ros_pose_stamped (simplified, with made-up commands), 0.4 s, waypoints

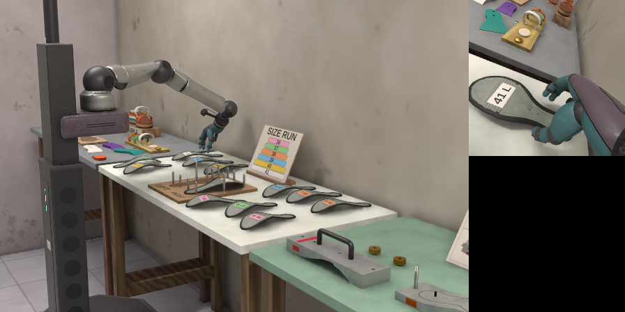R 631 239 46, -24 8 -97, 12 99 5, 59, tips 16 10 124, 24 83 126, 6 83 126, -10 40 66, -21 39 60. Base. Camera -700 -2239 601, 50 84 -21, 86 -51 0
pose: {position: {x: 0.6308, y: 0.2393, z: 0.0457}, orientation: {x: -0.055, y: -0.990, z: -0.034, w: 0.122}}
gripper: {position: 0.0585}
thumb: {thumb_x: 0.0155, thumb_y: 0.0097, thumb_z: 0.1245}
index: {index_x: 0.0241, index_y: 0.0832, index_z: 0.1255}
middle: {middle_x: 0.0062, middle_y: 0.0833, middle_z: 0.1257}
ring: {ring_x: -0.0098, ring_y: 0.0400, ring_z: 0.0658}
little: {little_x: -0.0209, little_y: 0.0395, little_z: 0.0595}
base: {forward: 0.0000, left: 0.0000, turn_left: 0.000}

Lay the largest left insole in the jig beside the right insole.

pose: {position: {x: 0.6325, y: 0.2399, z: 0.0217}, orientation: {x: -0.055, y: -0.991, z: -0.035, w: 0.121}}
gripper: {position: 0.0588}
thumb: {thumb_x: 0.0155, thumb_y: 0.0093, thumb_z: 0.1245}
index: {index_x: 0.0239, index_y: 0.0835, index_z: 0.1255}
middle: {middle_x: 0.0062, middle_y: 0.0841, middle_z: 0.1257}
ring: {ring_x: -0.0099, ring_y: 0.0400, ring_z: 0.0657}
little: {little_x: -0.0213, little_y: 0.0395, little_z: 0.0589}
base: {forward: 0.0001, left: 0.0000, turn_left: 0.000}
